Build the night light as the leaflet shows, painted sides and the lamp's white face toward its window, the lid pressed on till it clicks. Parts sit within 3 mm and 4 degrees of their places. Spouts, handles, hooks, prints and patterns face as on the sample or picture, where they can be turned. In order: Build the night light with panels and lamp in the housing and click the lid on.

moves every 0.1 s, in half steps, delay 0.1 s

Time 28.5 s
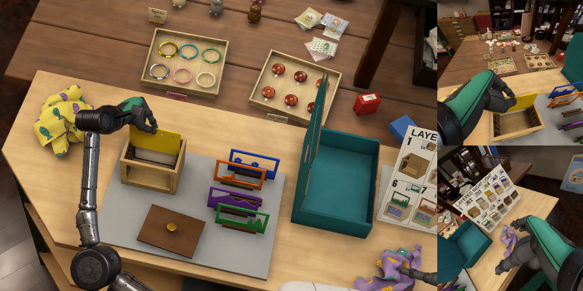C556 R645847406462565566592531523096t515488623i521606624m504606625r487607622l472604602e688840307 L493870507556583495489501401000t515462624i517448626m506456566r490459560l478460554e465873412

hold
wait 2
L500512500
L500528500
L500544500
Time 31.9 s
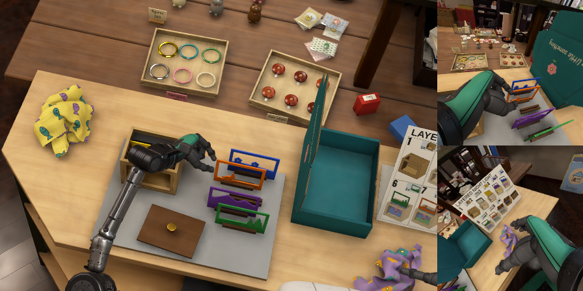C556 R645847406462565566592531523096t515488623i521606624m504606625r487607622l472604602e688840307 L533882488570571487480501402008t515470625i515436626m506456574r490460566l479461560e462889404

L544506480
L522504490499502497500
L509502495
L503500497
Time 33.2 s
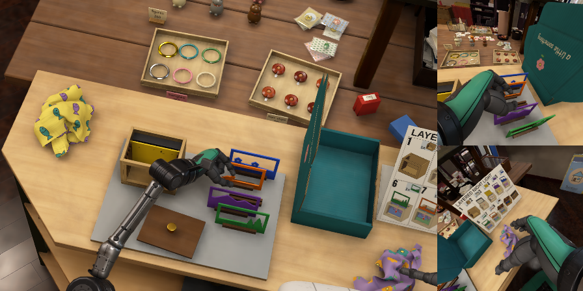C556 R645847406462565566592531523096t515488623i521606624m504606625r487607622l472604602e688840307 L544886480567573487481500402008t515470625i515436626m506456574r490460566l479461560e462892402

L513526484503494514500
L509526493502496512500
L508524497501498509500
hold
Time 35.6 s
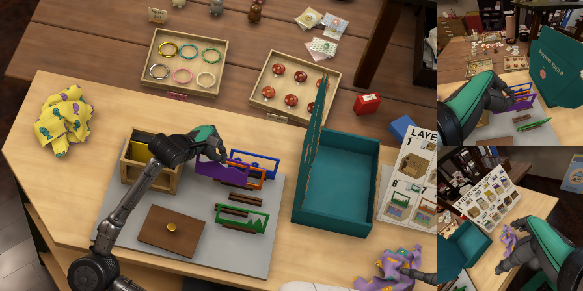C556 R645847406462565566592531523096t515488623i521606624m504606625r487607622l472604602e688840306 L533858481556582492486500401000t515461625i516447626m506456567r491459560l479460554e464875410

L401508553
L404506552502498505500
L405508553502498505500
L408508552
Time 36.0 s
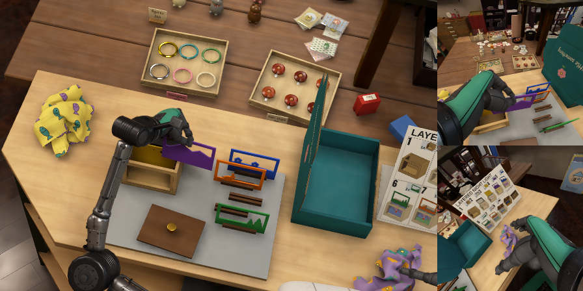C556 R645847406462565566592531523096t515488623i521606624m504606625r487607622l472604602e688840306 L513859492554584492486500401000t515461625i516447626m506456567r490458559l478459554e464874411

L420506544501500503500
L445504531
L469502517501498503500
L485500509501498503500
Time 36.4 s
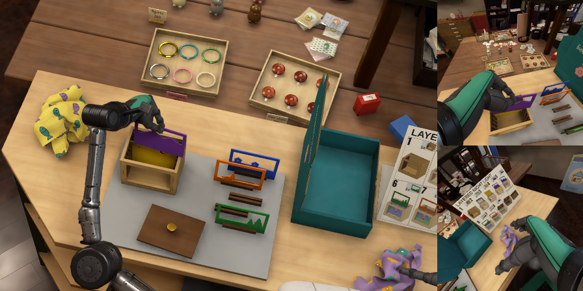C556 R645847406462565566592531523096t515488623i521606624m504606625r487607622l472604602e688840306 L497860502553584492486500401000t515461625i516447626m506456567r490458559l478459554e466869413

L494498504
hold
hold
L500500500
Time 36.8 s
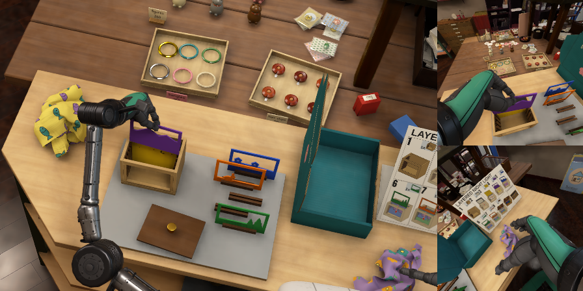C556 R645847406462565566592531523096t515488623i521606624m504606625r487607622l472604602e688840306 L495860503552585493487500401000t515461625i516447626m506456567r490458559l478459554e466868413

hold
hold
L498502499502498501500
L498506499503494503500
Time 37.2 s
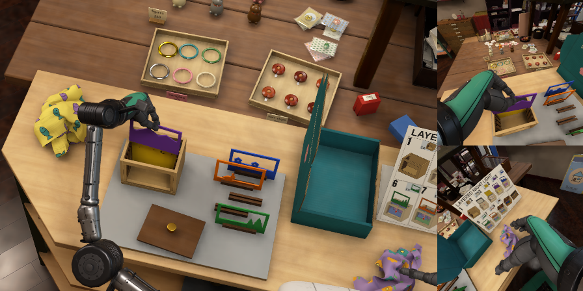C556 R645847406462565566592531523096t515488623i521606624m504606625r487607622l472604602e688840306 L495860503552585493487500401000t515461625i516447626m506456567r490458559l478459554e466868413

L496508498506492502500
L498510499506492502500
L499510497
L503508497500500500500
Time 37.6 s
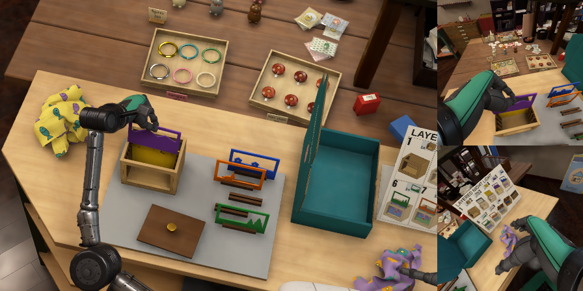C556 R645847406462565566592531523096t515488623i521606624m504606625r487607622l472604602e688840306 L494862503551586499491503400000t515461625i516447626m506456567r490458559l478459554e465872412

L507506499
L506508501
L502508501
L496508498499500497500
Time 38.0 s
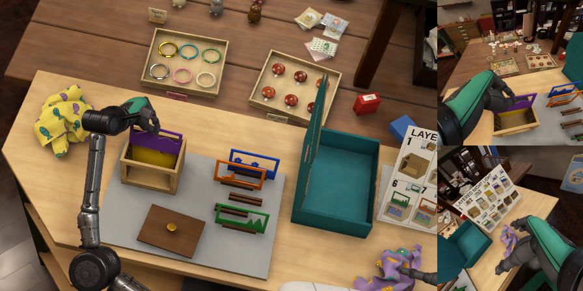C556 R645847406462565566592531523096t515488623i521606624m504606625r487607622l472604602e688840306 L495864503551586499491503400000t515461625i516447626m506456567r490458559l478459554e465873411

L494510499500500496500
L493510501498500495500
L493510501498500495500
L494510499500500496500
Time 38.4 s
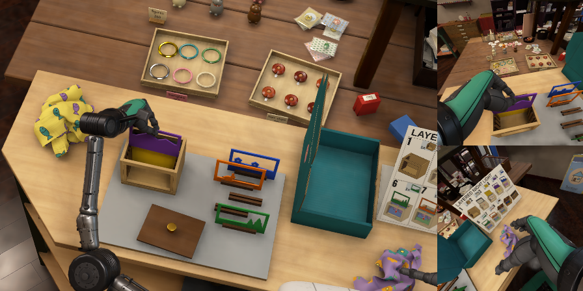C556 R645847406462565566592531523096t515488623i521606624m504606625r487607622l472604602e688840306 L494866503553585498492503400000t515461625i516447626m506456567r490458559l478459554e464875411

L496510500
L497510501499500497500
L498510499499500497500
L500508500
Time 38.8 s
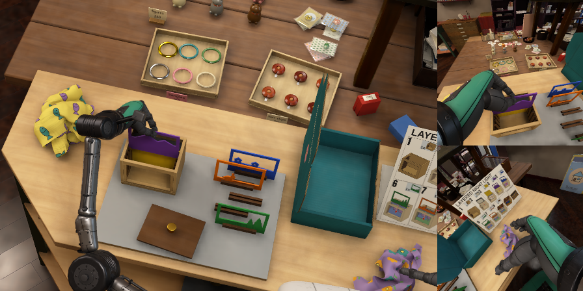C556 R645847406462565566592531523096t515488623i521606624m504606625r487607622l472604602e688840306 L493868503555583498492503400000t515461625i516447626m506456567r490458559l478459554e464876411

L500502500
hold
hold
hold
L500512500
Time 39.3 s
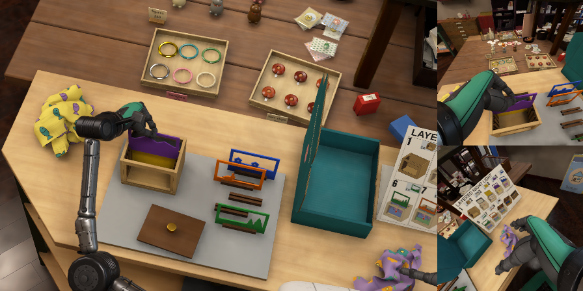C556 R645847406462565566592531523096t515488623i521606624m504606625r487607622l472604602e688840306 L493869503556583497492503400000t515461625i516447626m506456567r490458559l478459554e464877410

L500528500
L500544500
L501550498
L499554497
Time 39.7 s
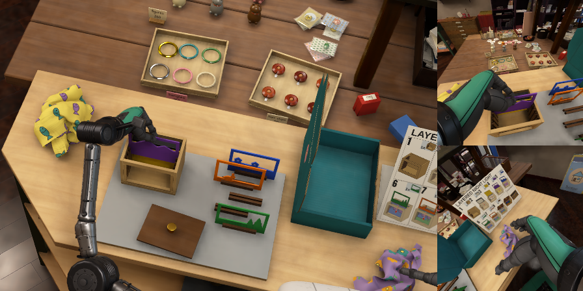C556 R645847406462565566592531523096t515488623i521606624m504606625r487607622l472604602e688840306 L493876503556583497492503400000t515461625i516447626m506456567r490458559l478459554e463880409

L500552500
L500544500
L500532500t501494498i501505498
L500518500t500498499i500502499
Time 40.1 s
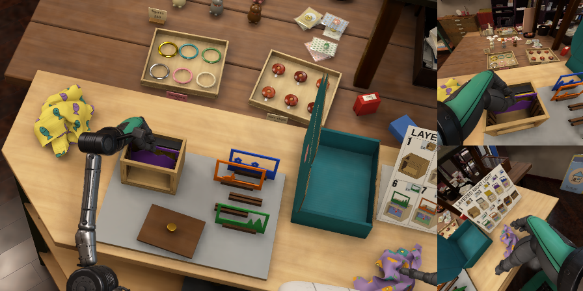C556 R645847406462565566592531523096t515488623i521606624m504606625r487607622l472604602e688840306 L493886503556583498492503400000t515461625i516447626m506456567r490458559l478459554e463887407

Lt500501500i500499500
Lt500502500i500499500
Lt500502500i500498500
Lt500502500i499498500
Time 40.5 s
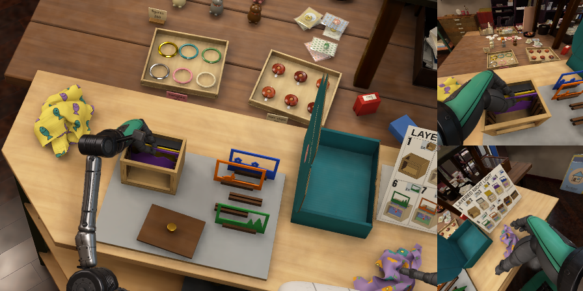C556 R645847406462565566592531523096t515488623i521606624m504606625r487607622l472604602e688840306 L493887503556583497492503400000t515462625i516445626m506456567r490458559l478459554e463888406

Lt500505500i499494500m500500501r500500501l500500501
Li499494500m500500502r500501503
Lm500499504r500502503l500500503
Lr500502504l500500502
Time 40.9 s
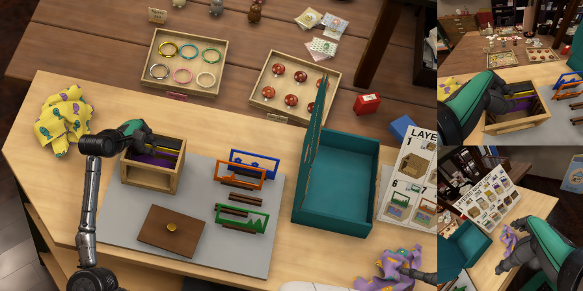C556 R645847406462565566592531523096t515488623i521606624m504606625r487607622l472604602e688840306 L493887503556583498492503400003t514467625i516441626m506456568r490459561l478459555e463888406

Lt501500500i500497500m500500502
Lm500500502l500500502
L501496498i500500499m500500502r500500502
L501480498i500501500m500500502
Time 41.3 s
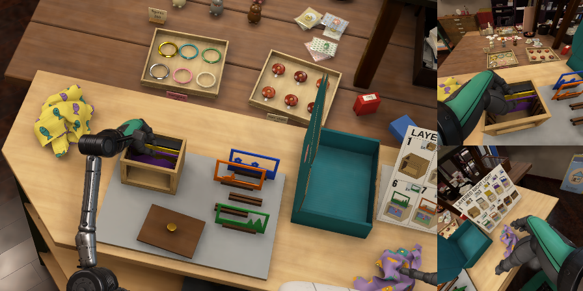C556 R645847406462565566592531523096t515488623i521606624m504606625r487607622l472604602e688840306 L493887503556583497492503400005t515467625i516438626m506456572r490461564l478459557e463888406

L503462499t500502500i500498500r500499501l500501501
L514450502499500497500t500503499m500501501r500499501l501502502
L534452506498502495500t500503500m500501501
L565472510499504493500i499499500
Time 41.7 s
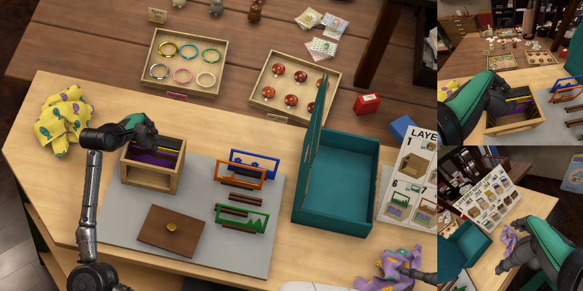C556 R645847406462565566592531523096t515488623i521606624m504606625r487607622l472604602e688840306 L495880503557582497492502400007t515469624i516437625m506456573r490460566l478461559e463885408

L589496516499506491500
L603512518498506488500
L605512519497506488500
L606512517497506488500
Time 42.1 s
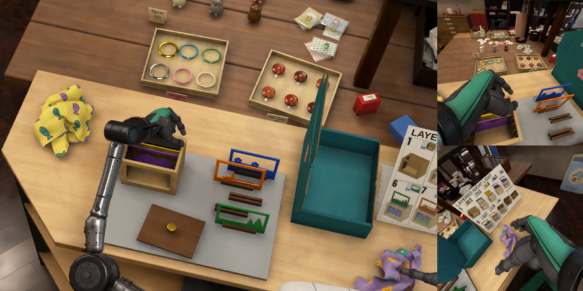C556 R645847406462565566592531523096t515488623i521606624m504606625r487607622l472604602e688840306 L514879506562578493487501401009t515470625i515437625m506457574r490460566l479461560e464879411

L606510517499506487500
L606512517499506487500
L605512519498506488500
L603512518498506488500e529460534
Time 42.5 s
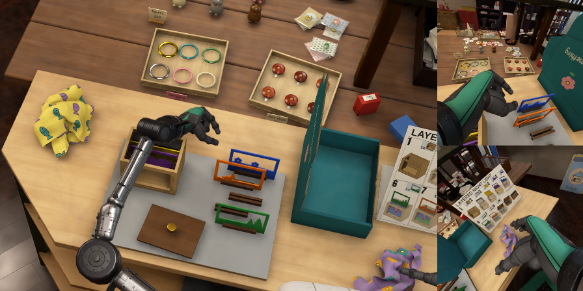C556 R645847406462565566592531523096t515488623i521606624m504606625r487607622l472604602e688840306 L536881510568573488482500402009t515470625i515437625m506457574r490460566l479461560e467870415

L597512518498504488500e533464534
L575510513499504491500e528474527
L548504510501502494500
L524500504
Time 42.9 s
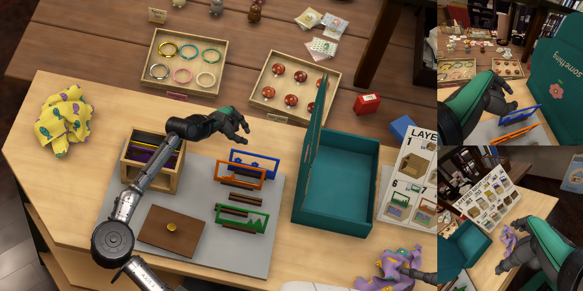C556 R645847406462565566592531523096t515488623i521606624m504606625r487607622l472604602e688840306 L554883513572568485479500402009t515470625i515437625m506457574r490460566l479461560e474862422

L510502502
L504500500501500498500
hold
hold
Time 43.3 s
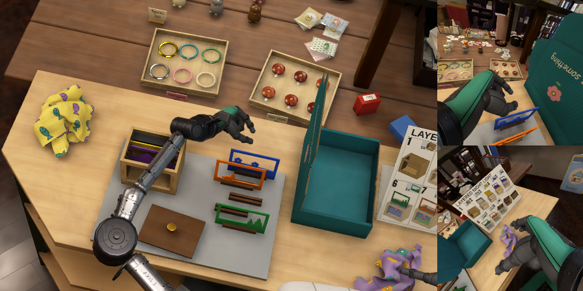C556 R645847406462565566592531523096t515488623i521606624m504606625r487607622l472604602e688840306 L557883513573567485479501402009t515470625i515437625m506457574r490460566l479461560e475861423

L500498500
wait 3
L504508480500496511500
L511518463502494520500
L515524461504492526500
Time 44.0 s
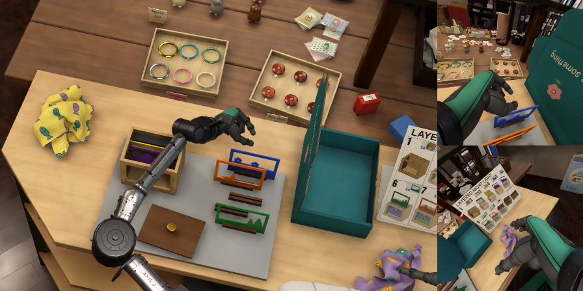C556 R645847406462565566592531523096t515488623i521606624m504606625r487607622l472604602e688840306 L557885511570570486481500402009t515470625i515437625m506457574r490460566l479461560e474861422

L514530467504492526500
L513534480503492519500
L512532492501494513500
L507520499501498507500
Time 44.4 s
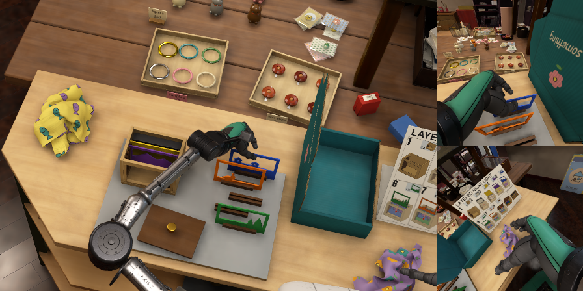C556 R645847406462565566592531523096t515488623i521606624m504606625r487607622l472604602e688840306 L560892505559580492486500401009t515470625i515437625m506457574r490460566l479461560e473860420

hold
hold
Lt500496500i500503500
Lt500494500i501505500
